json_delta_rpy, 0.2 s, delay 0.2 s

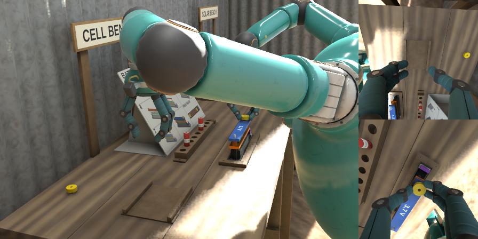R 385 -142 947, 1 0 -100, -67 -75 0, 18, tips 0 -18 144, 12 17 146, -12 18 146. L 382 337 1042, 0 0 -100, 96 27 0, 41, tips 0 29 145, 12 -28 147, -12 -28 147. Base. Camera -141 905 1322, 58 -76 -31, -80 -59 -4

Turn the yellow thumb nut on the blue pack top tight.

{"right": {"position": {"x": -0.5, "y": -0.4, "z": 0.1}, "rotation": {"roll": 0.5, "pitch": -0.1, "yaw": -22.9}, "grip": 0.02, "thumb": {"thumb_x": 0.0, "thumb_y": -2.1, "thumb_z": 0.4}, "index": {"index_x": 0.0, "index_y": 1.7, "index_z": 0.2}, "middle": {"middle_x": 0.0, "middle_y": 1.9, "middle_z": 0.0}}}
